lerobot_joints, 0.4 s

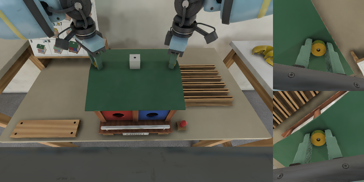R joints 147 23 -126 92 -60 70 165, 532 -143 1002, 0 -1 -100, -93 37 0, 26. L joints 126 33 -95 94 -81 90 -164, 527 157 1000, 0 1 -100, 70 71 1, 26. Torso joints 420. Base. Head 0 56. Camera 179 0 1316, 57 0 -82, 0 -100 0
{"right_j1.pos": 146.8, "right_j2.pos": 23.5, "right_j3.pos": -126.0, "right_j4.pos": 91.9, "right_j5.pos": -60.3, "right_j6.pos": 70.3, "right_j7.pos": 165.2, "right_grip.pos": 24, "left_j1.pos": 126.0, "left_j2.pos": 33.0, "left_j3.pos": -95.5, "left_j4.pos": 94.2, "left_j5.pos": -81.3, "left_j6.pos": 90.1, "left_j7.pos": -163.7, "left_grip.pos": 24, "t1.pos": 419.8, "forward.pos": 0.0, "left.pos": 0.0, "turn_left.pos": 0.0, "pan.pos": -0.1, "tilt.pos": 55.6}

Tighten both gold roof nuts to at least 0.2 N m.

{"right_j1.pos": 147.0, "right_j2.pos": 23.3, "right_j3.pos": -126.3, "right_j4.pos": 91.9, "right_j5.pos": -60.0, "right_j6.pos": 70.1, "right_j7.pos": 168.2, "right_grip.pos": 0, "left_j1.pos": 125.8, "left_j2.pos": 32.9, "left_j3.pos": -95.2, "left_j4.pos": 94.2, "left_j5.pos": -81.4, "left_j6.pos": 90.3, "left_j7.pos": -167.5, "left_grip.pos": 0, "t1.pos": 419.8, "forward.pos": -0.1, "left.pos": 0.0, "turn_left.pos": 0.0, "pan.pos": -0.1, "tilt.pos": 55.6}
